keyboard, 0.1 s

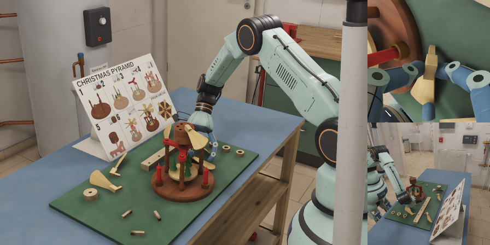R 43 699 1177, -22 77 -60, 61 59 53, 41, tips 0 -13 146, 9 10 147, -52 30 147. Base. Camera 738, 1 44 90, 100 -2 0

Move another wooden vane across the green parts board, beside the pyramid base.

> z4 thumb 0 -4 0 index 3 4 1
